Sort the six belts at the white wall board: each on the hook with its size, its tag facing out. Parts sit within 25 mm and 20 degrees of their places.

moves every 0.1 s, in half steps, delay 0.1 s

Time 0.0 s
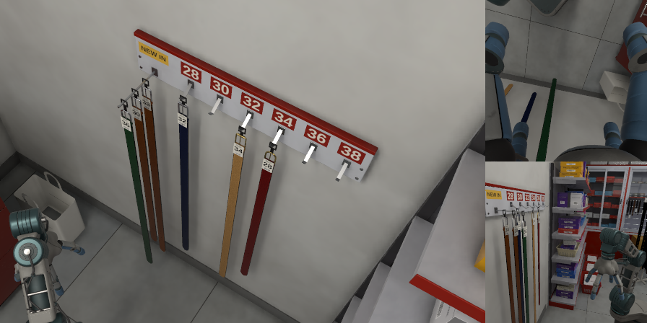C555 R388864399500600500452500588160t500407658i593500658m500593658r407500658e405836340

hold
B505500501
B518500502
B534500504
B544500505
B545500506
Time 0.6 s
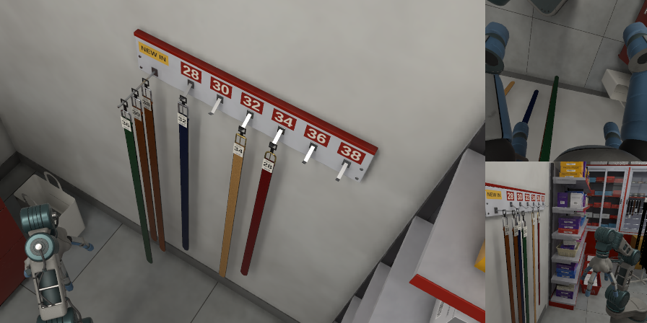C555 R396864404500600500452500587160t500407658i593500658m500593658r407500658e412836344

B538500505
B524500504
hold
hold
hold
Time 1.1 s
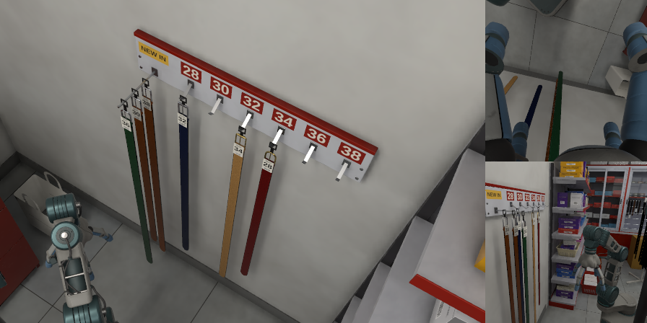C555 R407864411500600500450500587160t500407658i593500658m500593658r407500658e426836352

hold
hold
hold
R500498500 B500500500
R500490500e500490500
R500476500e500476500
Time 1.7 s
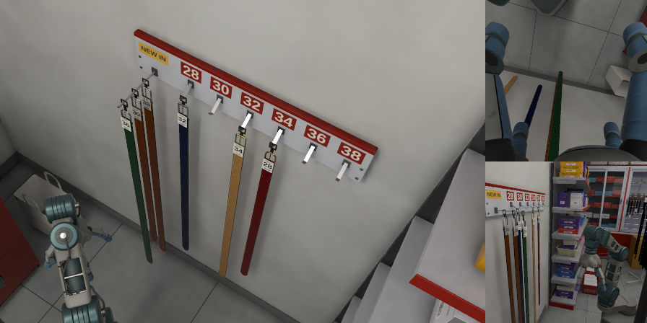C555 R407864411500600500450500587160t500407658i593500658m500593658r407500658e425836352

R500464500e500462500
R500454500e500456502
R500444500e499454506
R500448498e499456504
R500456498e500458500
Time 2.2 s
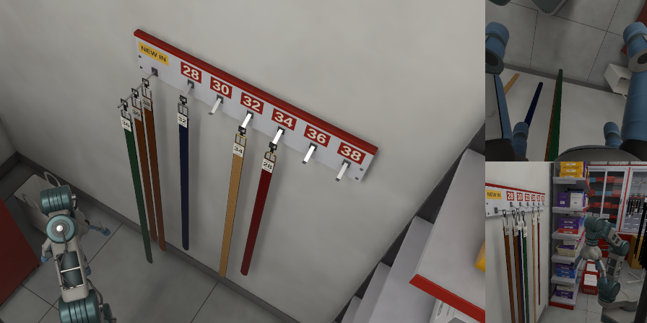C555 R406852411500600500450500587160t500407658i593500658m500593658r407500658e425827353

R500458500e500458500
R500458500e500458500
R500458500e500458500
R500460500e500458498
R500458500e500458500
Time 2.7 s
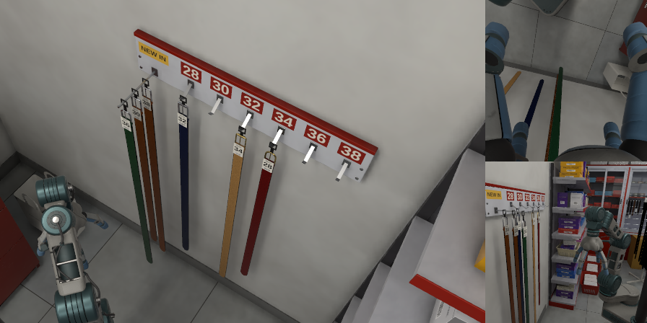C555 R406841411500600500450500587160t500407658i593500658m500593658r407500658e425816353

R500458500e500458500
R500458500e500458498
R500460500e500456498
R500466498e501458494
R500476498e502466492
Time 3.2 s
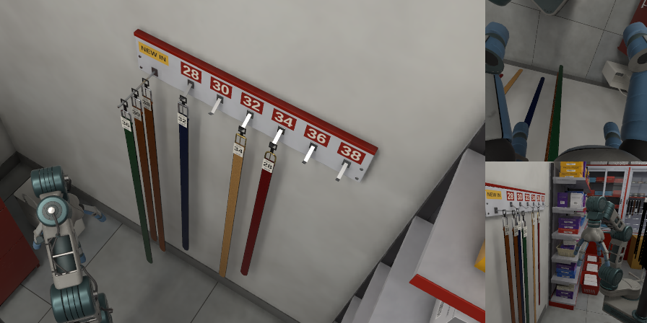C555 R406830411500600500450500587160t500407658i593500658m500593658r407500658e425804353

hold
hold
hold
hold
R502498500502500500500t500501500i499500500m500499500r501500500
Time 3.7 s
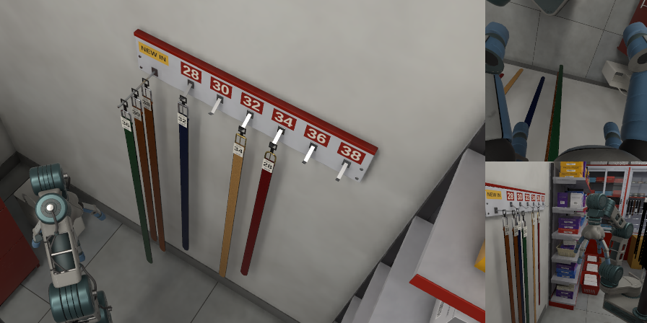C555 R406828411500600500450500587160t500407658i593500658m500593658r407500658e425800352

R501498504508500502500t500512500i488500500m500488500r512500500
R502496507517500504500
R503492511527502507500t500511499i489500499m500489499r511500499
R506488516535502509500t500511499i490500499m500490499r510500499
R507488520537502509500t500512500i489500500m500489500r511500500
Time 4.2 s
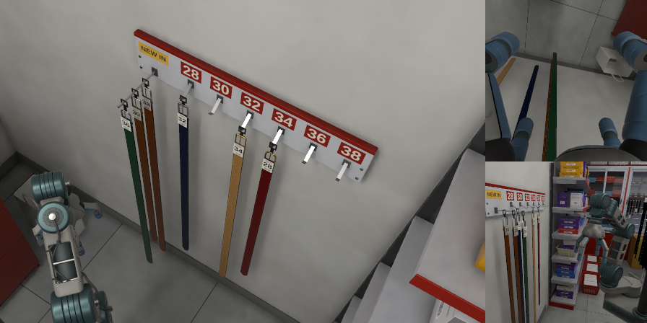C555 R407827413496599515451485586140t500421657i580500658m500580658r420500658e427801347

R509488523537504508500t500512500i488500500m500488500r512500500
R510486527538504506500t500513500i488500500m500488500r512500500
R509484531538506504500t500512500i488500500m500488500r512500500
R511484536539506502500t500512500i488500500m500488500r512500500
R512482540539506500500t500512500i488500500m500488500r512500500
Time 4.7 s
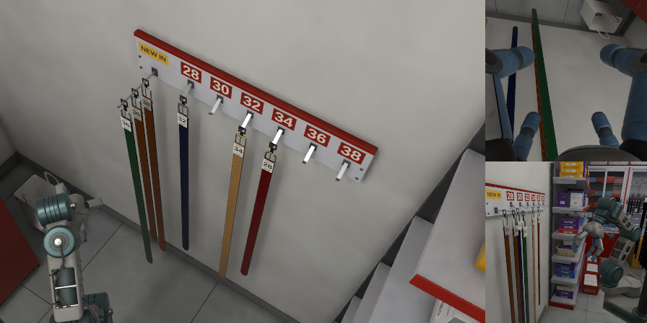C555 R409823422492588547456454577103t500441657i563500658m500563658r437500658e428806334

R517480546540508498500t500506500i488500500m500488500r512500500
R518478552538510495500t500505500i495500500m500495500r505500500
R518478558536512495500t500503500i495500500m500495500r505500500
R521476563537512493500i496500499m500496499r504500499
R525474564537516493500t500510498i484500497m500484497r516500497
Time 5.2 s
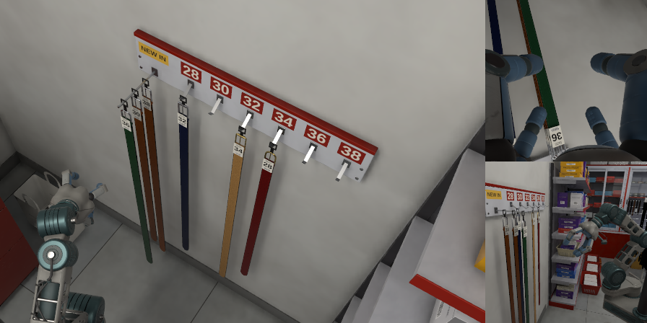C555 R413817436499567574460432561080t500451657i551500658m500551658r449500658e412810326

R525474564535520492500t500504499i495500499m500495499r505500499
R524474566533522492500t500499501i501500501m500501501r499500501
R526472569532524490500t500495501
R526472567529524485500i504500501m500504501r496500501
R523474562526524480500
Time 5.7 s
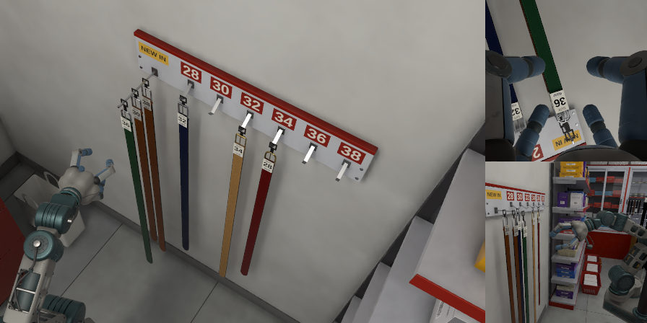C555 R420810454518542589464419545074t500453657i546500657m500546657r454500657e396807329

R523476555523524475500
R520478551522524473500
R516482543518522470500
R513484536516518469500e499488545
R511486530514514469500e506492541
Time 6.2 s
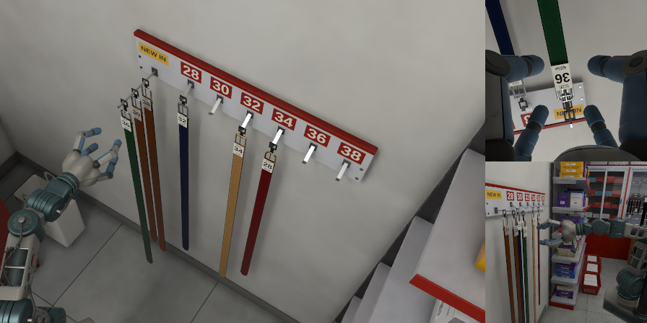C555 R426803468542518589453420538076t500452657i547500657m500547657r453500657e391801339

R510490525512510470500
R506492518508508475500
R503494511507504481500
hold
hold
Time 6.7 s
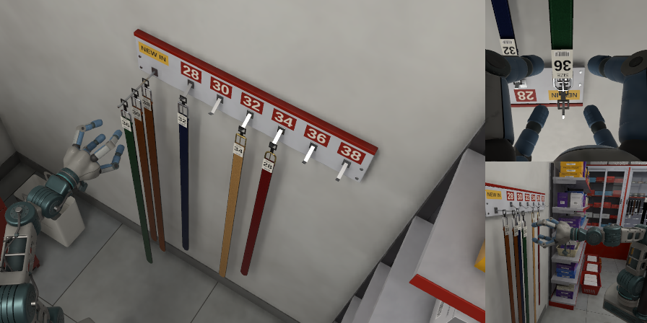C555 R428800473550500587439429535076t500452657i547500657m500547657r453500657e392799347

hold
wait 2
R514494516500502500500
R528488534
R542490554
R543490559
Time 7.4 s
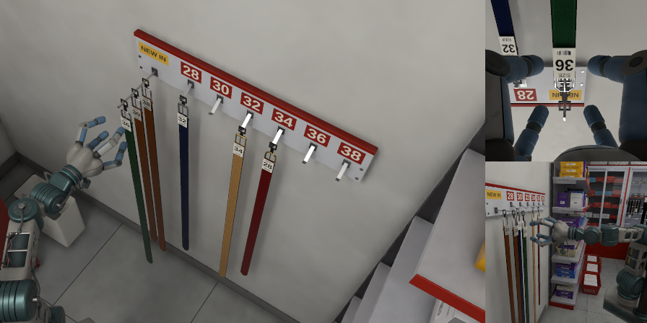C555 R431799476551500586439429536076t500452657i547500657m500547657r453500657e392799350

R535494550
R524498535
R510498517
R505498505
hold
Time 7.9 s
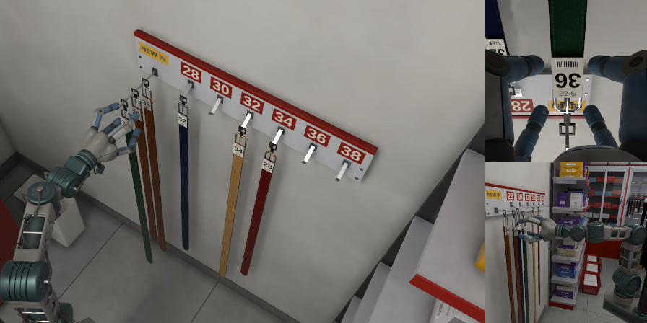C555 R438798487551500586439429536076t500452657i547500657m500547657r453500657e396799361

hold
Rt500506500i494500500m500494500r506500500
Rt500512500i488500500m500488500r512500500
Rt500512500i488500500m500488500r512500500
Rt500512500i488500500m500488500r512500500
Rt500500499i497500499m500496499r503500499
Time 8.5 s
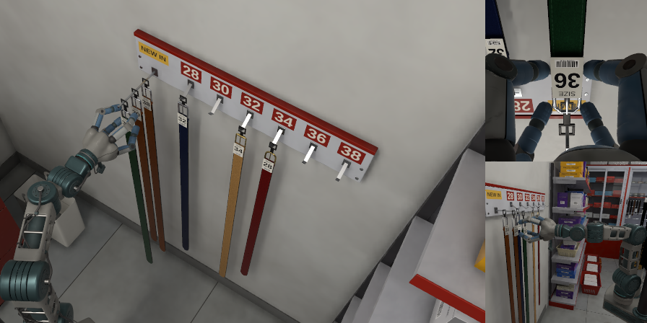C555 R438797487550500586439429536057t500463657i538500658m500539658r462500658e396799361

Rt500507496i487500494m500484493r516500493
Rt500515492i474500487m500471486r528500486
Rt500519492i470500485m500467484r533500484
Rt500517493i472500487r531500485
Ri473500487
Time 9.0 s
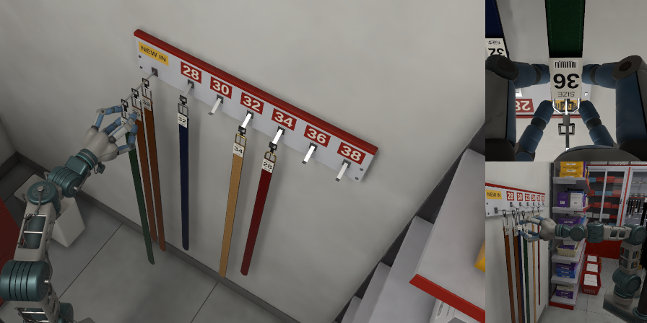C555 R438797487550500586439429536050t500467655i533500656m500536657r465500657e396799361

hold
hold
R499494498
R494488492
R484486475
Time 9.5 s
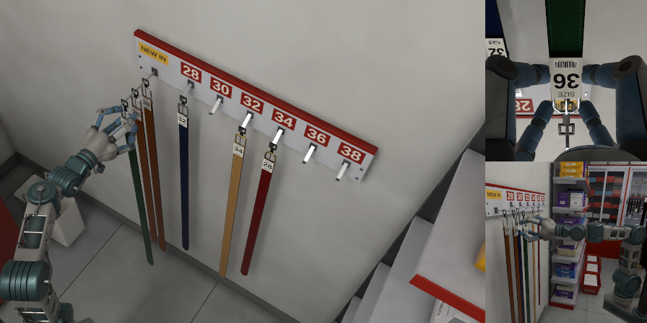C555 R438797487550500586439429536050t500467655i533500656m500536657r465500657e396799361

R476492459
R479496447
R489496446
R519496441
R547498440
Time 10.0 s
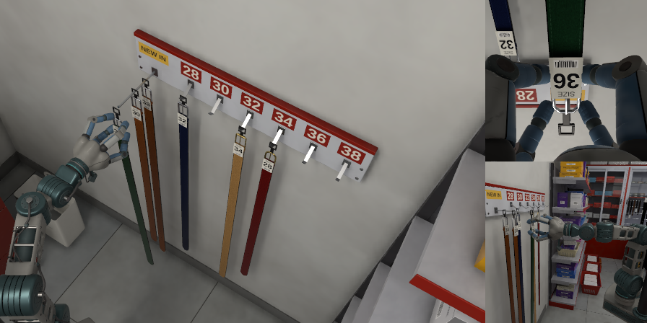C555 R434795477550500586439429535050t500467655i533500656m500536657r465500656e394799351

R577498441e505512448
R592498447
R599496453
R604496459
R605496463t500516494m499468484
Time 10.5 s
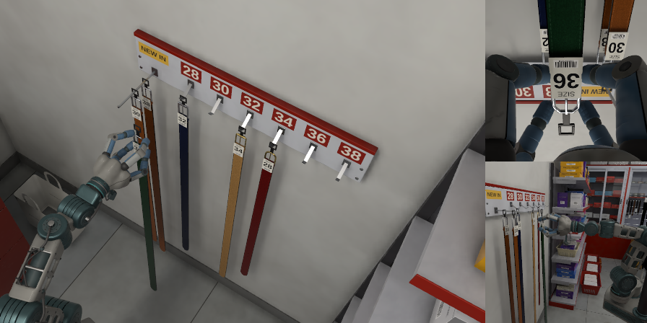C555 R453795463550500586439429535050t500467655i533500656m500536657r465500656e396802339

R604498465m499468484
R606498467m499469485
R606498467m499469485
R607496470m499469485
R606496472m498469485
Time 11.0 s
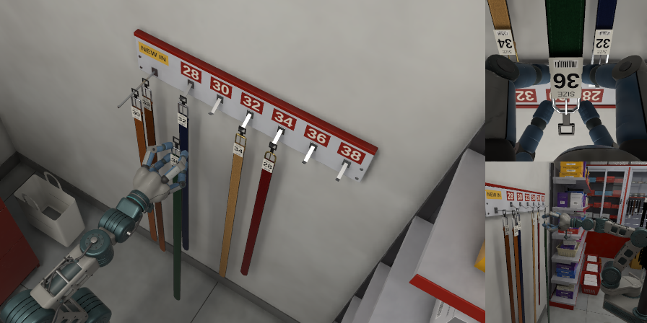C555 R481795454551500586439429536050t500467655i533500656m500536657r465500656e403805343

R608496472m498469485e561488534
R608496474m498469485
R606496474m498469485
R608498474m498469485
R607498476m498469485
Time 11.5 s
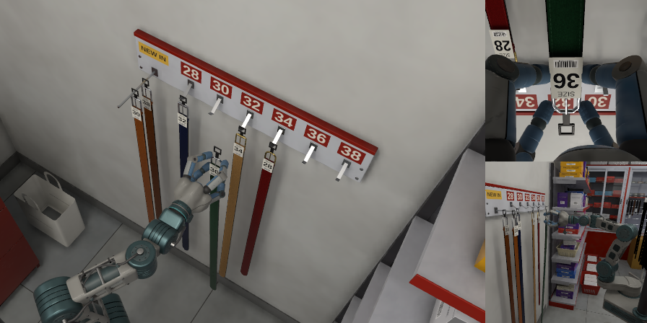C555 R509794447551500586439429536050t500467655i533500656m500535657r465500656e419802350

R607498478t500515494m498469485
R607496478m498469484
R607496478i473501487m498468484
R606498480m498469485r531501485
R604498481m498469485r531501485
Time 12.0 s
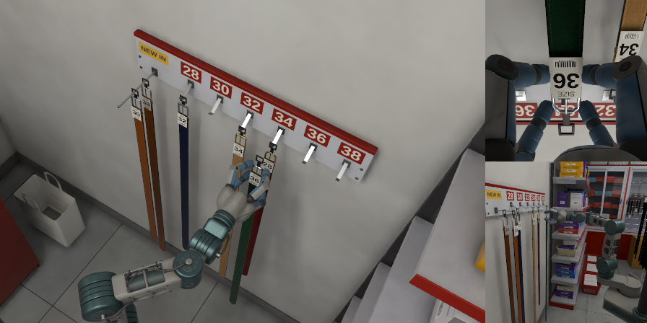C555 R537793441550500586439429536050t500467655i533500656m500535657r465500656e444799353

R595498483m498469485r531501485
R582498486m498469485r531501485
R557498494m498469485r531501485
R538498497m498469485r531501485
R518498501m498469485r531501485
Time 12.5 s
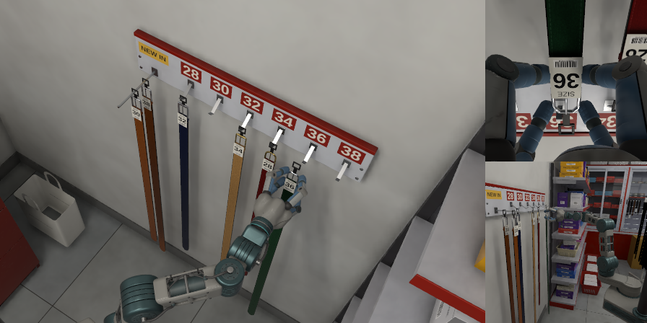C555 R561793438550500586439429536050t500467655i533500656m500535657r465500656e467801353

Rm497469485r531501485
Rm497468485r531501485
Rm497468484
Rm497468484
R503500503m497468484
